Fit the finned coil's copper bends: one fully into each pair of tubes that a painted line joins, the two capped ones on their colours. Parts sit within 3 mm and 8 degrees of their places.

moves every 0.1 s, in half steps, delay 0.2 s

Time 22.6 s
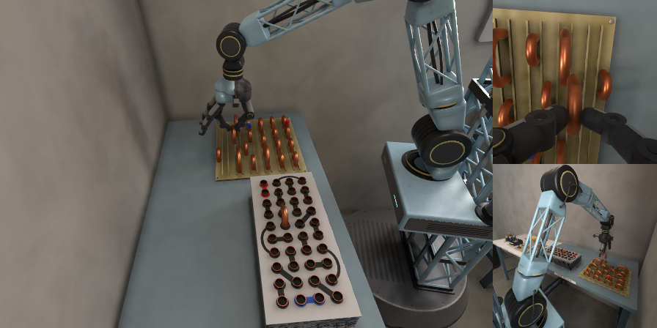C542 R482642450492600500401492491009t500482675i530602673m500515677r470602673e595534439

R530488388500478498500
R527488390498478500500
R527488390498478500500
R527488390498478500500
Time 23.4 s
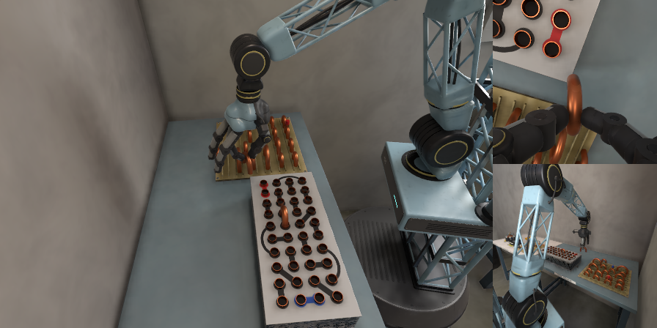C542 R494636405493600498408492462009t500482675i530594676m500515677r470594676e606530429

R527488390498476500500
R527488390500478500500
R527488390500478500500
R527488390498478500500
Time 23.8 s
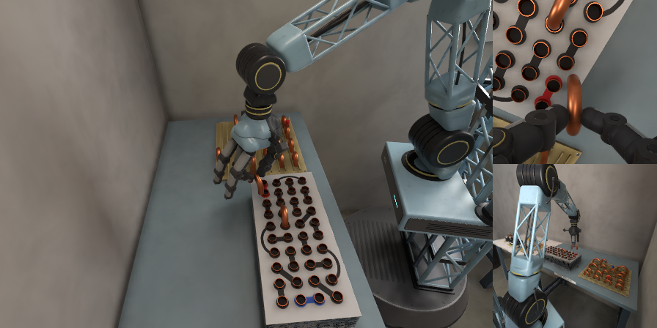C542 R500634382494600497415493448009t500482675i530594676m500515677r470594676e607529424

R527488390498478500500
R527488390500478500500
R527488390500480500500
R529488392498484500500
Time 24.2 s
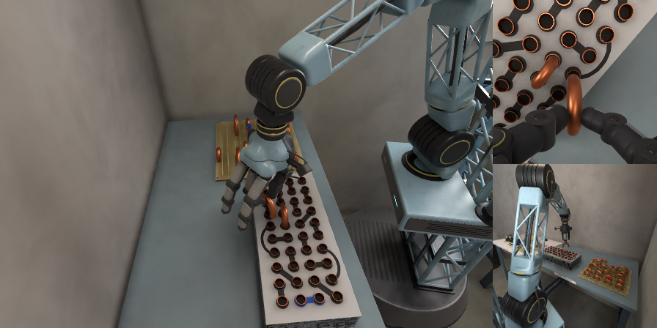C542 R506631357494600496426493433009t500482675i530594676m500515677r470594676e605531418

R527492390498488500500
R527502394500490500500
R522524411
R516538435498496500500
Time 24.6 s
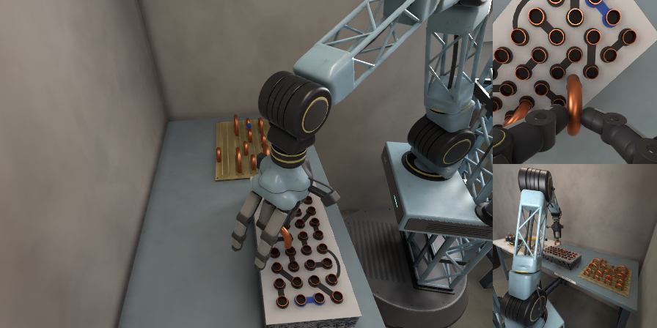C542 R512630334495600496432493427009t500482675i530594676m500515677r470594676e600533411

R508542466
R503532488
R500516500
hold
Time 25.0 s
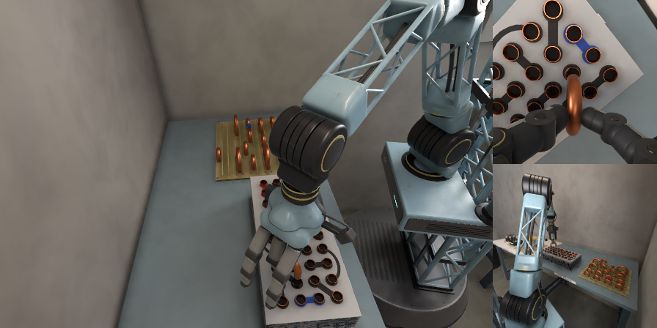C542 R514637325495600496434493425009t500482675i530594676m500515677r470594676e597536407

hold
hold
R500500500t500515494i500501500m500477490r500501500
R502504500t500523489i500502500m500466481r500502500
R502508500t500524488i500501500m500464480r500501500
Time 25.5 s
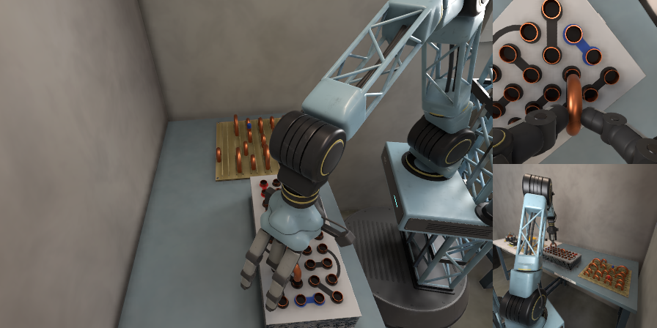C542 R514638325495600495434493425009t500482675i530594676m500515677r470594676e597536407

R502512500t500524488
R502512500i500499501m500463479r500499501
R502512502
R500510502
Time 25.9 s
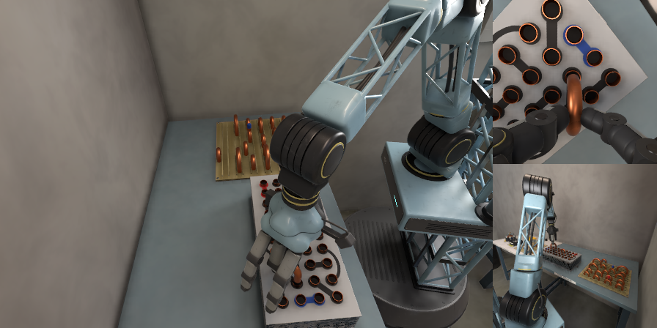C542 R514640325495600495434493425008t500483675i530596676m500515677r470596676e596536407

R500510502
R500510500
R500512500
R500516500
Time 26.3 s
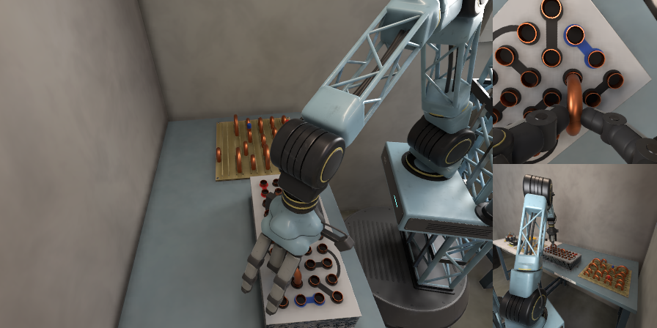C542 R514642326495600495434493425008t500483675i530595676m500515677r470595676e596536407

R500516500
R502512500
hold
hold
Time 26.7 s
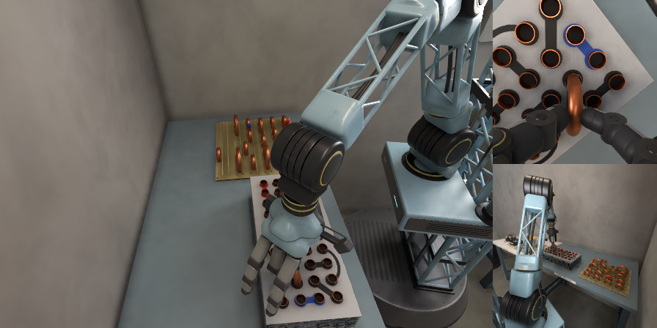C542 R514643325495600495434493425008t500483675i530595676m500515677r470595676e595536406

R500504500t500512495m500480491
R500500500t500501500m500499500
Rt500499500m500501500
R500496500
R500486500t500499500
R498472504m500500499
R490464525t500495500i500502499m500504500r500502499
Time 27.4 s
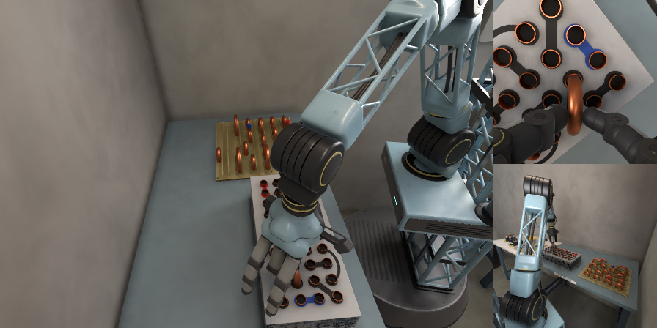C542 R514643326495600495434493425013t500481675i530595676m500517678r470595676e595536406

R482466553500502500500t500491500i500515491m500509500r500515491
R471482580500506500500t500491501i500521487m500510501r500521487
R464496596500508500500t500493501i500520487r500520487
R461508604500512500500i500515490r500515490
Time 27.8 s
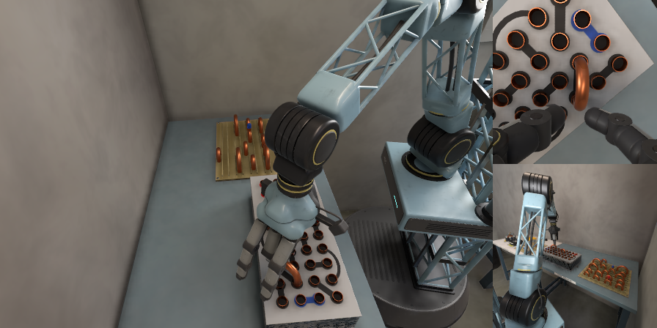C542 R511636335494600495432493427025t500475675i530606670m500523678r470606670e599534411

R461510604500516500500t500497500i500510492r500510492
R463512606500520500500i500507494r500507494
R461512606500522500500
R463512604502522500500i500503497r500503497
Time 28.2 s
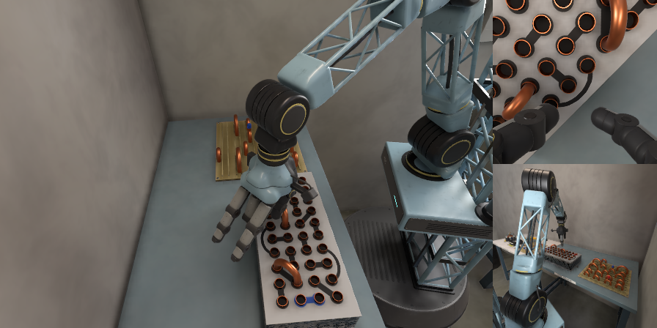C542 R504638353494600495426492433032t500471676i530622660m500527678r470622660e600533416

R461512604502522500500i500503497r500503497
R461512604500524500500i500503497r500503497
R461512606500524500500i500503497r500503497
R461512604500524500500i500507494r500507494
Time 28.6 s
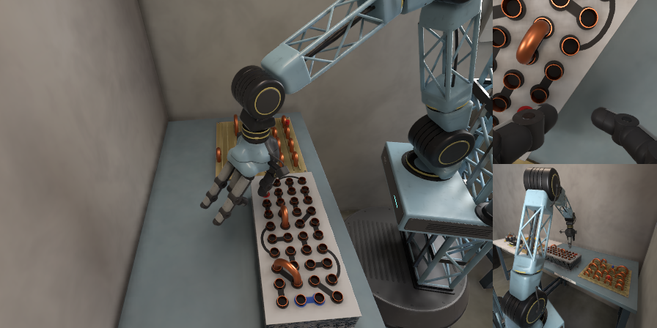C542 R496640374493600496417493445033t500470676i530619662m500527678r470619662e600532421

R461512604502524500500
R461512604502524500500i500507494r500507494
R461510604500524500500
R461510604500524500500
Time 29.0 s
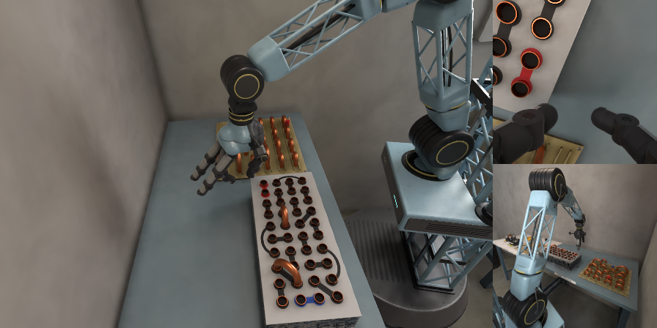C542 R488643396493600497408493460033t500470676i530623659m500527678r470623659e597533425

R461512606500524500500
R461514604502524500500
R461512604500522500500
R463512604500520500500
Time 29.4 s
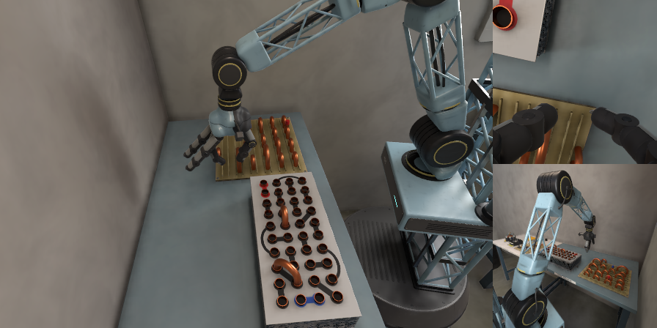C542 R478646420493600498403493479033t500470676i530625657m500527678r470625657e591536431

R461512606500518502500
R463518602502514502500
R465528598502512500500
R473542578
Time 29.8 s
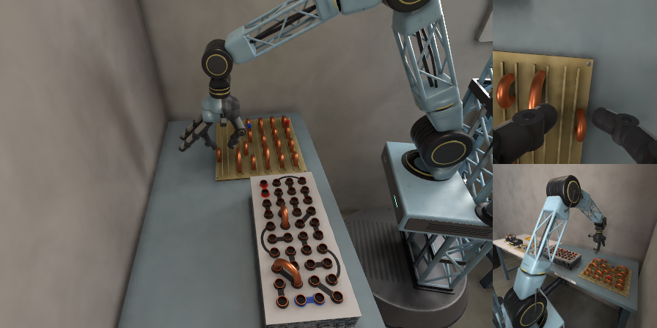C542 R471648438493600499401493490033t500470676i530625657m500527678r470625657e586538436

R480552553500504500500
R490544527
R495532510
R500514500502500502500
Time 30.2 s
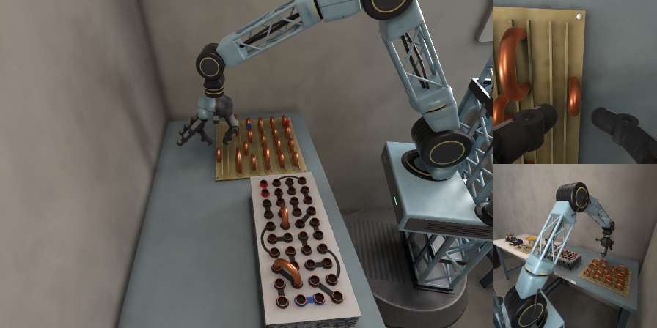C542 R466657453494600499400494495033t500470676i530625657m500527678r470625657e578543441

hold
hold
R500500500
R500504500t500501500m500498500
